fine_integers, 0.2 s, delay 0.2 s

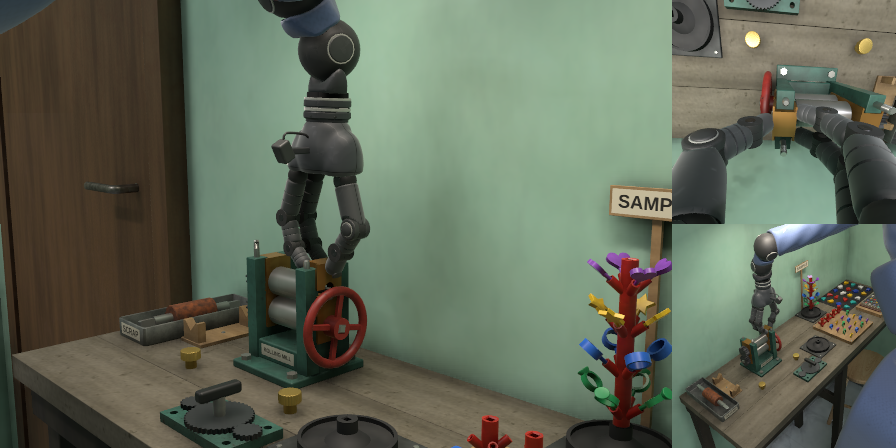R 710 -49 983, -2 4 -100, -18 98 5, 21, tips 0 -22 176, 15 21 178, -15 22 177. Camera 226 -844 1172, 53 83 -15, 84 -54 -1
71008,-4900,98269,2759,-31142,-723,2110,0,-2209,17612,1517,2138,17776,-1517,2163,17749

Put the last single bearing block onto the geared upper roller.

71018,-4826,97547,2769,-31145,-737,637,0,-499,16914,1517,680,17270,-1517,763,17251
